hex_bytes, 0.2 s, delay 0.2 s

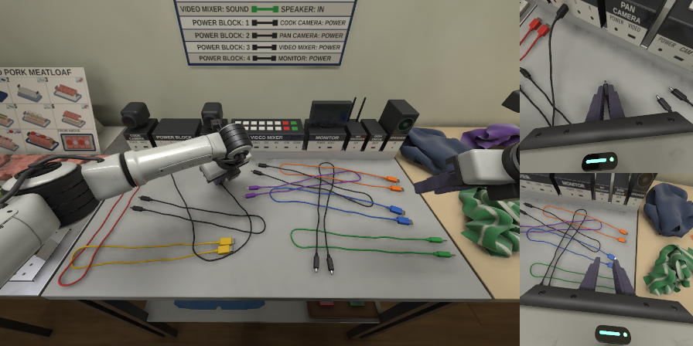R 368 336 291, 1 87 50, 100 0 -3, 30. L -133 487 458, -31 87 39, 78 0 62, 11. Base. Head 1 45. Camera 505, 0 71 71, 100 0 0

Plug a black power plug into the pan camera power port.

800800800800800800C388788046D67D880284BFFF800800800800800
